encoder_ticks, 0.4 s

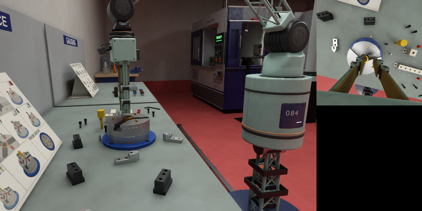R joints 79 43 103 0 34 3, 173 -760 131, 0 0 -100, -99 -13 0, 33. Torso joints 219. Camera 977 -755 307, -96 15 -22, 15 99 -1
2951,2534,3224,2047,2433,2082,33,219

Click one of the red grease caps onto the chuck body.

3035,2548,3168,2051,2477,2069,33,219
